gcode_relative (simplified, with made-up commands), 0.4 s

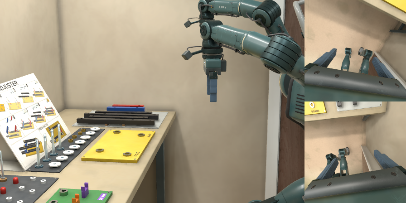R 416 -398 314, 0 0 -100, 0 -100 0, 110. L 436 103 236, 0 0 -100, 0 -100 0, 110. Base. Camera 558 1502 516, 5 -98 -21, -100 -5 -2

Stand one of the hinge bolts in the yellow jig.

M100 (base) 112.4 3.9 -2.2
